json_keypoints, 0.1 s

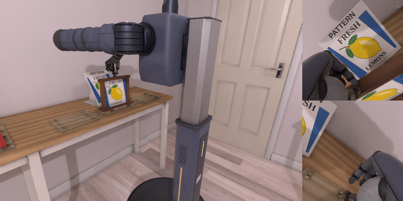R 479 -305 273, 1 0 -100, 100 -3 1, 6, tips 15 32 124, 16 61 125, 6 44 74, -10 40 66, -21 39 59. L 480 -25 236, 2 -1 -100, -100 3 -2, 0, tips 14 -38 124, 16 -56 125, 7 -43 75, -10 -40 66, -21 -39 59. Base. Camera -404 652 435, 61 -72 -33, -76 -65 2
{"right": {"points": [478.2, -305.2, 393.0, 466.5, -304.7, 272.9, 492.2, -305.6, 273.1], "thumb": [15.3, 32.0, 124.0], "index": [15.6, 61.5, 125.4], "middle": [6.4, 43.9, 74.2], "ring": [-9.6, 40.4, 65.6], "little": [-21.3, 38.7, 59.3]}, "left": {"points": [476.9, -23.3, 356.4, 469.5, -24.3, 236.2, 489.5, -24.9, 236.6], "thumb": [14.4, -38.3, 123.7], "index": [16.1, -56.0, 125.2], "middle": [6.5, -43.3, 74.6], "ring": [-9.7, -39.9, 66.1], "little": [-21.2, -39.5, 59.2]}, "base": [0.0, 0.0, 0.000]}

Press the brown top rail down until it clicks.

{"right": {"points": [481.5, -305.8, 391.7, 469.4, -305.3, 271.6, 495.1, -306.2, 271.8], "index": [15.5, 61.4, 125.4], "middle": [6.4, 43.9, 74.3], "ring": [-9.6, 40.4, 65.8], "little": [-21.0, 38.9, 58.8]}, "left": {"points": [478.3, -23.9, 346.3, 468.9, -23.4, 226.2, 488.9, -24.0, 226.4], "thumb": [15.3, -36.2, 124.8], "index": [15.8, -56.2, 125.5], "middle": [6.5, -43.4, 73.9], "ring": [-9.9, -40.2, 65.6], "little": [-21.0, -39.4, 59.2]}}
